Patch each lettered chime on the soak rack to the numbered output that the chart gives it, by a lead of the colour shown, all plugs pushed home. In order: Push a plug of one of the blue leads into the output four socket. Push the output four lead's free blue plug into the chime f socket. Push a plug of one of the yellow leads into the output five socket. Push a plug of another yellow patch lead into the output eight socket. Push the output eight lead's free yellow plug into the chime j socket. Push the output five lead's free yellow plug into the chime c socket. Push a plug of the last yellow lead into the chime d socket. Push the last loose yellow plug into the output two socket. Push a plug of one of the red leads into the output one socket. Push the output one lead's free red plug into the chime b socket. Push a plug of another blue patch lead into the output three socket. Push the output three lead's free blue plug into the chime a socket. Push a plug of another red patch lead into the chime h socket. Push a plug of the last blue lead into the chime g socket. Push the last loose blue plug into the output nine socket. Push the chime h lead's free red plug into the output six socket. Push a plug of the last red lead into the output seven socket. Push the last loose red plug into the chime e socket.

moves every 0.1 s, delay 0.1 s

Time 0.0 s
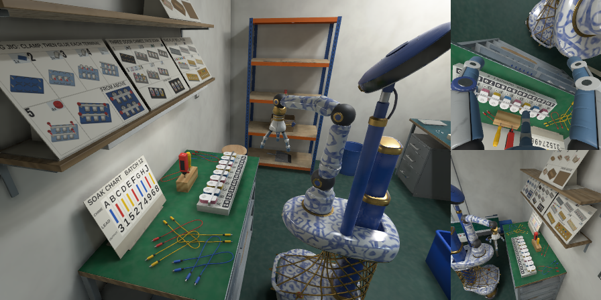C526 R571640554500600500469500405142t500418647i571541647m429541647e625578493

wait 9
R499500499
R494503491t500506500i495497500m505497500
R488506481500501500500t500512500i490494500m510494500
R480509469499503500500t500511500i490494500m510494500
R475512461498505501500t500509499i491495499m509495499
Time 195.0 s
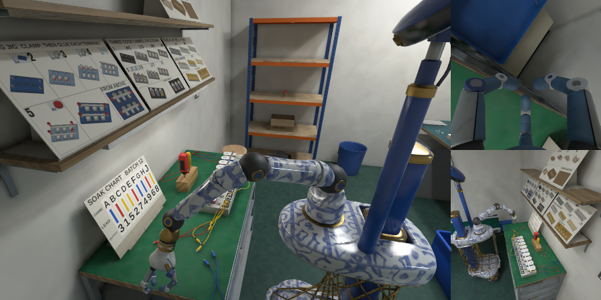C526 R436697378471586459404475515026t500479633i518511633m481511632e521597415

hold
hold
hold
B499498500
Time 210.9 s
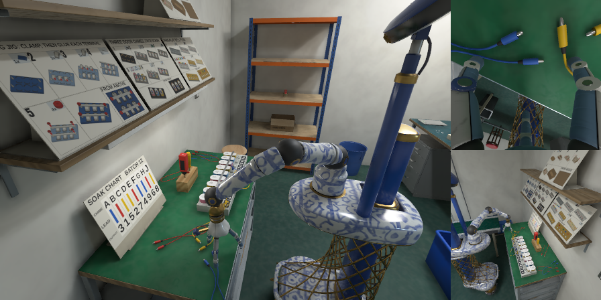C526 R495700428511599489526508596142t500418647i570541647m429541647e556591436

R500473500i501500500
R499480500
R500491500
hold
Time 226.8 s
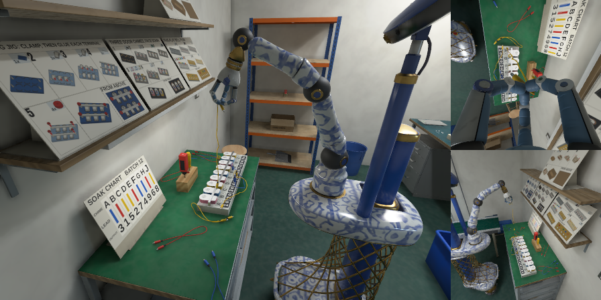C526 R495563486467594509427469561001t500491630i508502634m492502634e585546473

R510500522
R511499526
R512500528
R514500532501500500500
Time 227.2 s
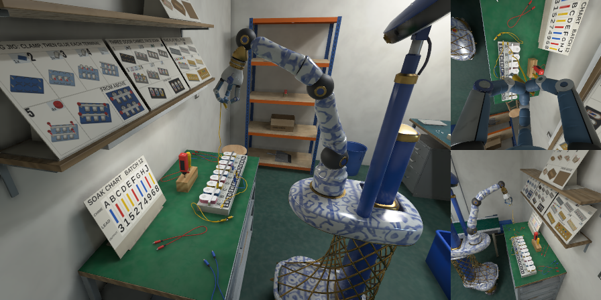C526 R499563497467594508427469561001t500491630i508502634m492502634e590543477

R516501536
R518501541
R521502546
R523503551
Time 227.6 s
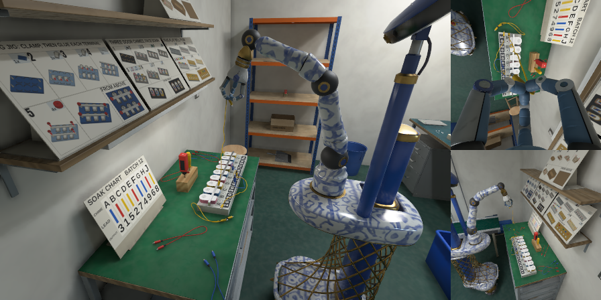C526 R506563511467594509427468560001t500491630i508502634m492502634e595541482

R524504554
R524506555
R523508554
R523511554
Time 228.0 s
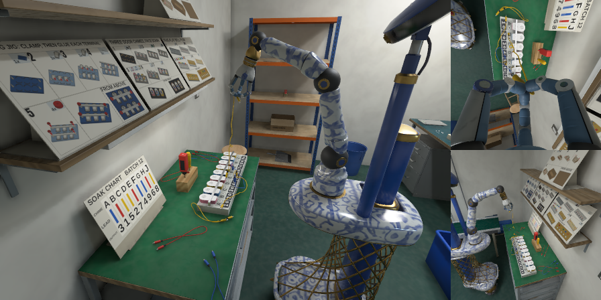C526 R515566533467594509427469560001t500491630i508502634m492502634e598541487

R523515553
R522520550
R520524546e492503509
R517527540
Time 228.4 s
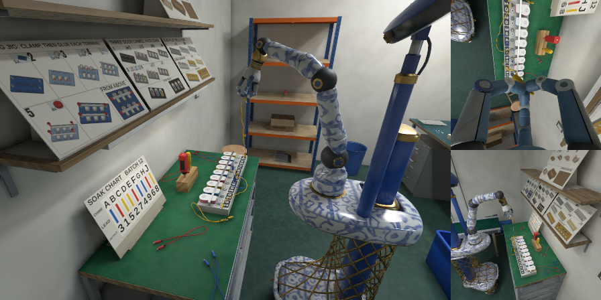C526 R526574557467594508427469560001t500491630i508502634m492502634e595542492

R515527535
R514525530
R512523526
R510522523
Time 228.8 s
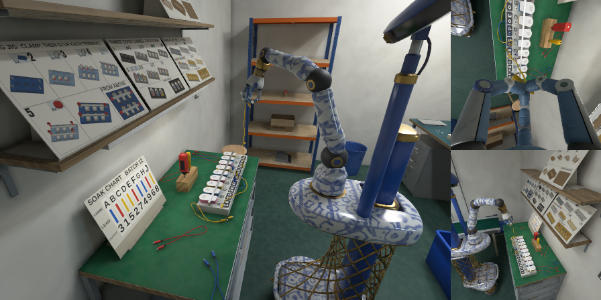C526 R531584569467594509427469560001t500491630i508502634m492502634e593543496

R508521520
R506521515
R504519509
R503517505
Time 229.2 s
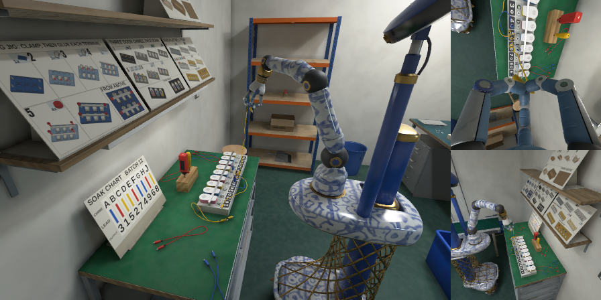C526 R534593576467594509427469560001t500491630i508502634m492502634e591544498

R502513503
R501507501
hold
hold
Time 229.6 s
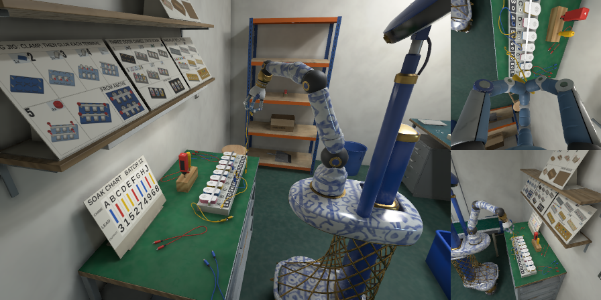C526 R535598577467594509427469560001t500491630i508502634m492502634e591544498

hold
hold
hold
hold
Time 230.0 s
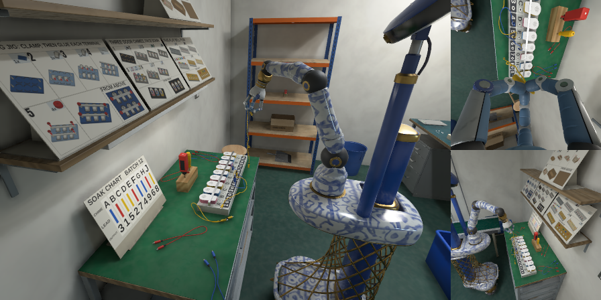C526 R535597577467594509427469560001t500491630i508502634m492502634e591544498

hold
hold
hold
hold
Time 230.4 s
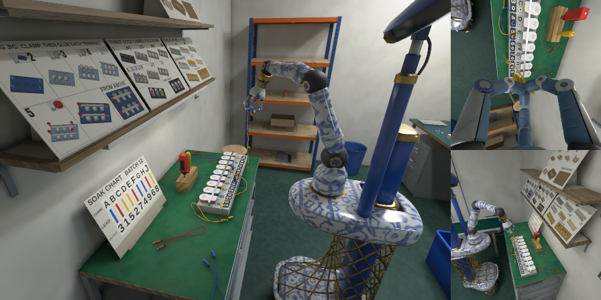C526 R535597577467594509427469560001t500491630i508502634m492502634e591544498

hold
hold
hold
hold
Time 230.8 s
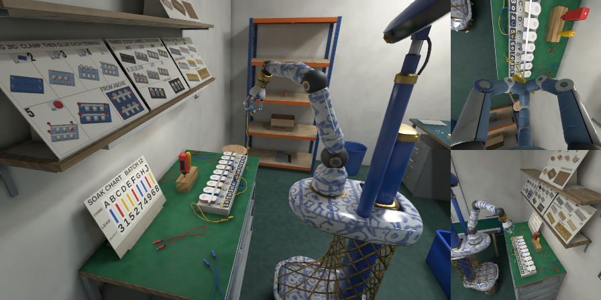C526 R535597577467594509427469560001t500491630i508502634m492502634e591544498

hold
hold
hold
hold
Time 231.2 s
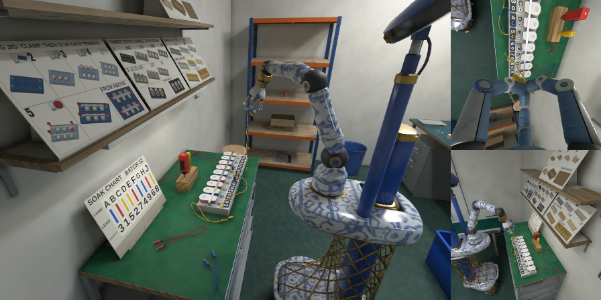C526 R535597577467594509427469560001t500491630i508502634m492502634e591544498

hold
hold
hold
hold
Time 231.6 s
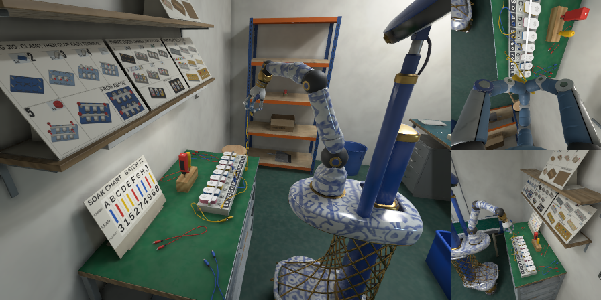C526 R535597577467594509427469560001t500491630i508502634m492502634e591544498

hold
hold
hold
hold
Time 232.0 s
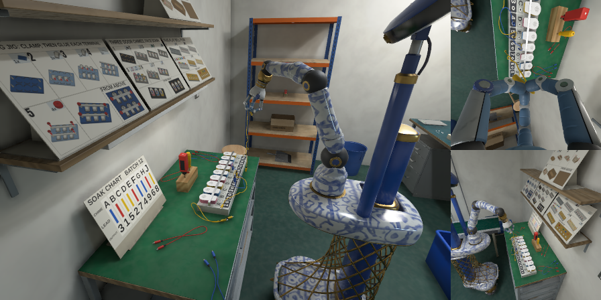C526 R535597577467594509427469560001t500491630i508502634m492502634e591544498

hold
hold
hold
hold
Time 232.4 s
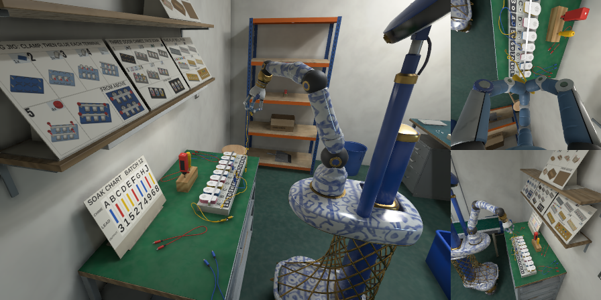C526 R535597577467594509427469560001t500491630i508502634m492502634e591544498

hold
hold
hold
hold
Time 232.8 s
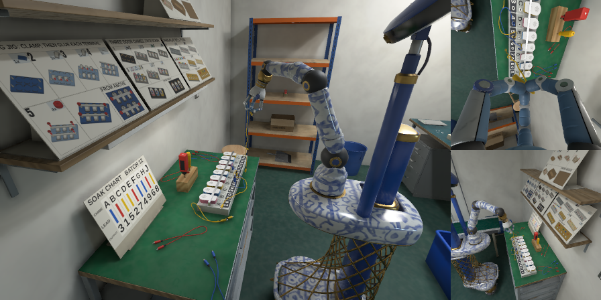C526 R535597577467594509427469560001t500491630i508502634m492502634e591544498

hold
hold
hold
hold
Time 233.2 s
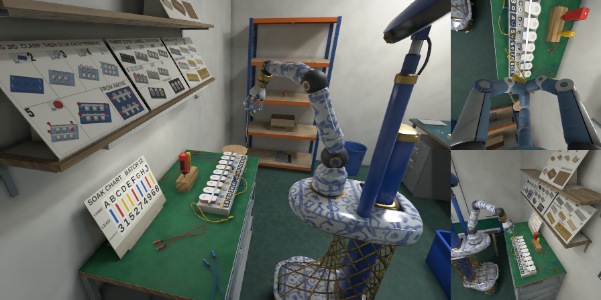C526 R535597577467594509427469560001t500491630i508502634m492502634e591544498

hold
hold
hold
hold
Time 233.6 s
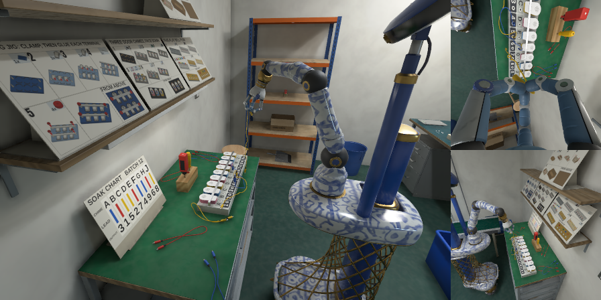C526 R535597577467594509427469560001t500491630i508502634m492502634e591544498

hold
R512505507
R525511515
R537515522
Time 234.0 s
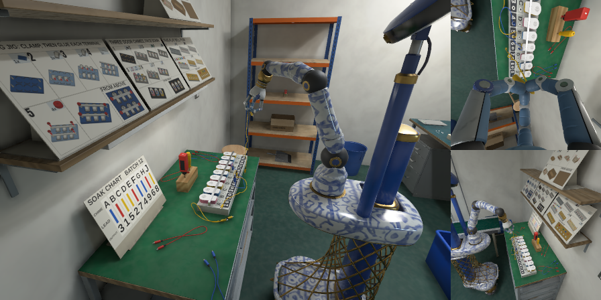C526 R538599579467594509427469560001t500491630i508502634m492502634e592544499

R544517526
R548518528
R550518529
R549519528500500500500
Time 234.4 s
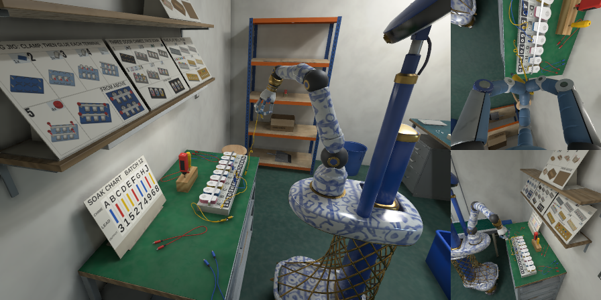C526 R556606590467594509427468560001t500491630i508502634m492502634e594545506

R548522528
R545527526e497510525
R541533524
R534541520
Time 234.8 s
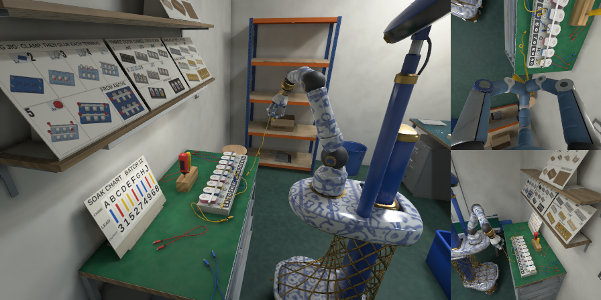C526 R576616601466594508427468560001t500491630i508502634m492502634e594549516

R529547517
R521553512
R515555509
R509551505
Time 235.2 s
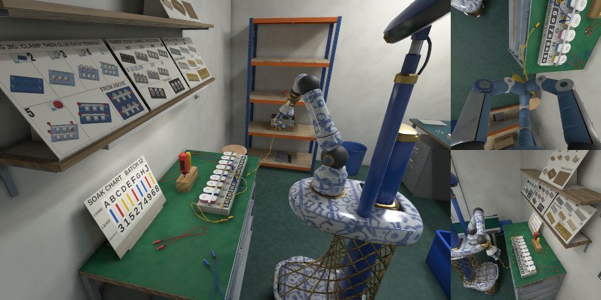C526 R586637607466594508427469560001t500491630i508502634m492502634e593555527

R506543503e493514515
R503525501
hold
hold
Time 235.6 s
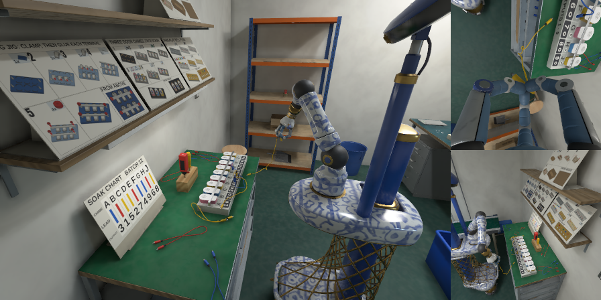C526 R589652609467594508427469560001t500491630i508502634m492502633e591559531

hold
R500500500
hold
R495499500
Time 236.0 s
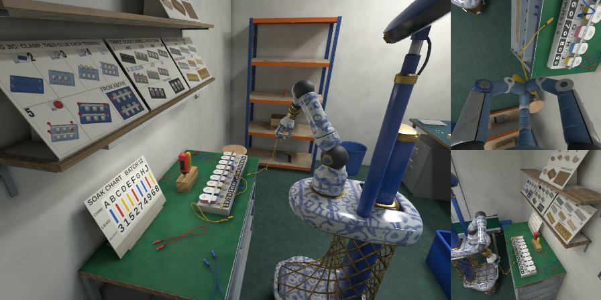C526 R589651609467594509427469560001t500491630i508502634m492502633e591559531

R487496501
R476498502500495503500
R467506503501487507500
R463514505502481511500
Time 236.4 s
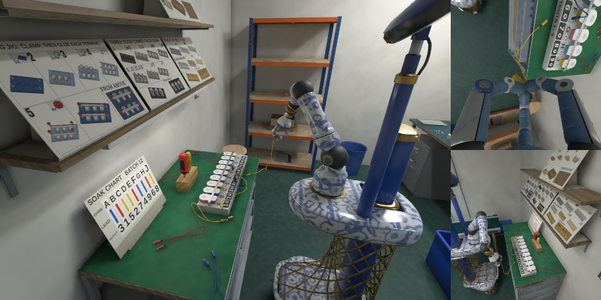C526 R578652610460592505422464551001t500491630i508502634m492502633e590560532

R461516505503478514500
R462516504504477515500
R462516504506477516500
R462516504507478517500
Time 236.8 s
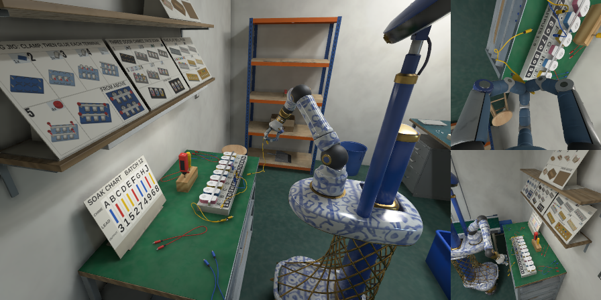C526 R563658611445583496419448526001t500491630i508502634m492502633e592568542

R462517504508479518500e503527524
R463518504509480519500e502531524
R463520504510481519500
R465522504511482520500
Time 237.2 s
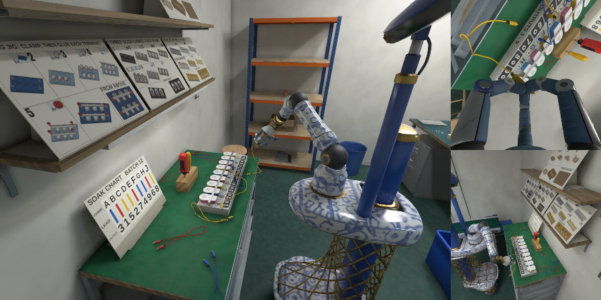C526 R545666612427566484434425492001t500491630i508502634m492502633e593580551

R466525504512483521500
R471530504511486519500
R476535503509489515500
R483534502506493510500
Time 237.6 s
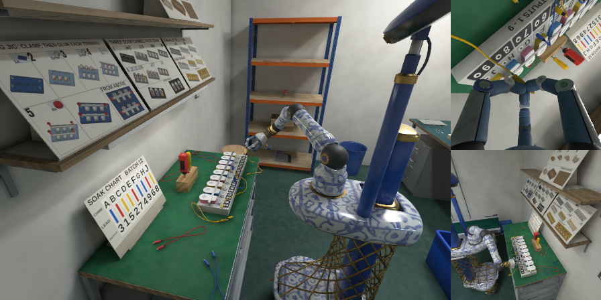C526 R534677613417552477455415472001t500491630i508502634m492502634e594599560

R491528501503498505500
R497519500
R499510500
R499504501
